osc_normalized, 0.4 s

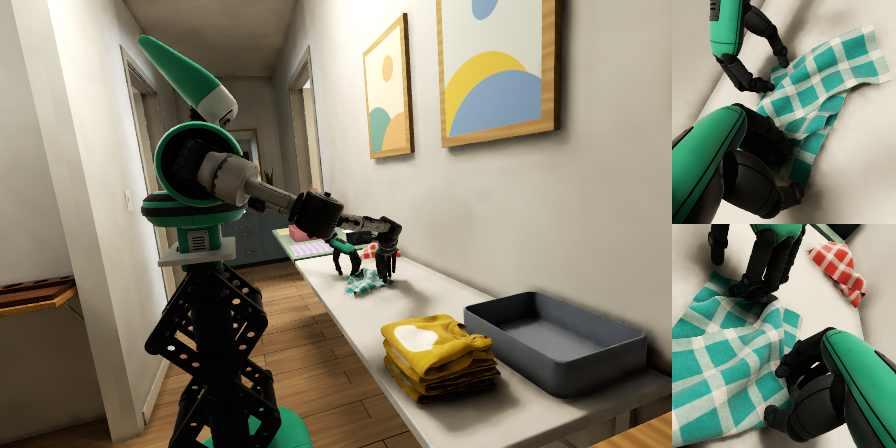R 546 -22 24, 1 -2 -100, 26 97 -1, 30, tips 15 24 124, 21 70 125, 4 69 125, -12 69 122, -28 71 109. L 451 102 26, 1 0 -100, -76 65 -1, 32, tips 15 -23 124, 21 -70 125, 4 -70 125, -12 -71 121, -28 -72 110. Base. Camera 91 -1040 408, 28 95 -16, 95 -30 -9

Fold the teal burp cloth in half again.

[0.002, -0.001, -0.022, 0.000, 0.000, 0.000, 0.38, 0.000, 0.000, 0.000, 0.000, 0.000, 0.000, 0.000, 0.000, 0.000, 0.000, 0.000, 0.000, 0.000, 0.000, 0.000, 0.000, 0.000, -0.009, 0.000, 0.000, 0.000, 0.34, 0.000, 0.000, 0.000, 0.000, 0.000, 0.000, 0.000, 0.000, 0.000, 0.000, 0.000, 0.000, 0.000, 0.000, 0.000, 0.000, 0.000, 0.000]
